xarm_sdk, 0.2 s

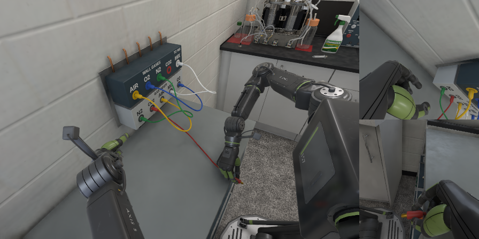R 256 -78 3, -41 19 -89, 42 91 0, 1, tips 13 34 124, 23 57 125, 7 44 71, -10 40 63, -21 40 57. L 622 83 284, 5 -96 -27, -77 -21 60, 17, tips 15 -24 124, 15 -69 125, 7 -43 74, -10 -40 66, -21 -39 59. Base. Camera 306 371 694, 28 -69 -66, -94 -35 -4
right.set_servo_cartesian([256.3, -77.9, 3.1, 180.0, -26.8, 155.5])
right.set_gripper_position(11)
right.move_thumb(13.4, 34.1, 124.1)
right.move_index(23.0, 56.7, 125.3)
right.move_middle(6.6, 44.0, 70.8)
right.move_ring(-9.9, 40.3, 62.6)
right.move_little(-21.0, 39.6, 56.6)
left.set_servo_cartesian([621.9, 82.6, 284.2, 114.1, -49.0, -15.4])
left.set_gripper_position(148)
left.move_thumb(15.3, -24.4, 124.2)
left.move_index(15.1, -69.2, 125.1)
left.move_middle(6.6, -43.1, 73.8)
left.move_ring(-10.2, -40.3, 65.8)
left.move_little(-21.5, -38.8, 59.3)
base.move(0.0, 0.0, 0.0)

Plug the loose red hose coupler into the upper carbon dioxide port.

right.set_servo_cartesian([256.2, -77.9, 3.1, 180.0, -26.8, 155.5])
right.set_gripper_position(0)
right.move_thumb(17.1, 55.0, 116.5)
right.move_index(19.8, 37.4, 116.7)
right.move_middle(6.6, 44.0, 68.6)
right.move_ring(-9.9, 40.3, 60.4)
right.move_little(-21.0, 39.6, 54.5)
left.set_servo_cartesian([622.0, 82.8, 284.0, 114.1, -49.0, -15.4])
left.move_thumb(15.3, -24.2, 124.0)
left.move_index(14.6, -69.4, 125.0)
left.move_middle(6.6, -43.2, 73.7)
left.move_ring(-10.3, -40.6, 65.3)
left.move_little(-21.2, -38.8, 59.3)
base.move(0.2, 0.0, 0.0)
